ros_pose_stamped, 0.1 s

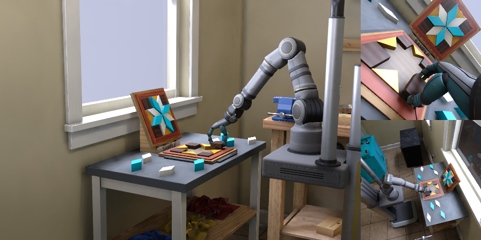R 473 -59 53, 1 0 -100, 100 0 1, 52, tips 13 7 104, 18 72 106, 3 72 105. Base. Camera -437 1891 527, 49 -86 -17, -87 -49 1
pose: {position: {x: 0.4733, y: -0.0585, z: 0.0528}, orientation: {x: 0.708, y: 0.706, z: 0.002, w: 0.002}}
gripper: {position: 0.0516}
thumb: {thumb_x: 0.0126, thumb_y: 0.0074, thumb_z: 0.1045}
index: {index_x: 0.0178, index_y: 0.0717, index_z: 0.1055}
middle: {middle_x: 0.0035, middle_y: 0.0716, middle_z: 0.1052}
base: {forward: 0.0000, left: 0.0000, turn_left: 0.000}

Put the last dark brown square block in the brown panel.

pose: {position: {x: 0.4724, y: -0.0575, z: 0.0516}, orientation: {x: 0.705, y: 0.709, z: -0.003, w: 0.006}}
gripper: {position: 0.0369}
thumb: {thumb_x: 0.0127, thumb_y: 0.0111, thumb_z: 0.1045}
index: {index_x: 0.0178, index_y: 0.0697, index_z: 0.1055}
middle: {middle_x: 0.0035, middle_y: 0.0704, middle_z: 0.1049}
base: {forward: -0.0001, left: 0.0000, turn_left: 0.000}
